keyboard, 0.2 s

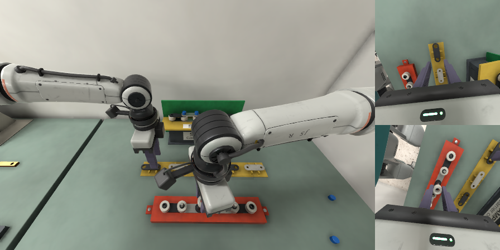R 42 407 138, 1 100 0, -25 0 97, 27. L -111 413 277, 0 100 0, 1 0 100, 42. Base. Camera 486, 0 68 74, 100 0 0

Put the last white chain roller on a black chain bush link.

R> a6 f2 s1 x13
